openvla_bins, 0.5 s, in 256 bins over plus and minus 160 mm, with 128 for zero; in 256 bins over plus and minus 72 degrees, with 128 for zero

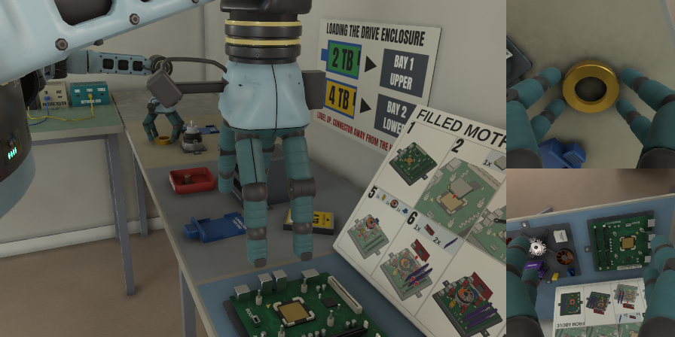R 5 36 376, -2 93 37, -25 -37 90, 112, tips 19 -66 131, 19 66 131, -19 66 131, -19 -66 131. L -288 -105 1325, -2 93 37, -98 -9 18, 57, tips 18 36 131, 19 -36 131, -19 -36 131, -19 36 131. Base. Camera 1248, 2 -93 -38

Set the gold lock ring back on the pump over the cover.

128 128 128 128 128 128 255 128 128 128 128 128 128 128 128 128 128 128 128 128 129 128 128 128 128 85 128 120 128 128 137 128 128 137 128 128 119 128 128 128 128
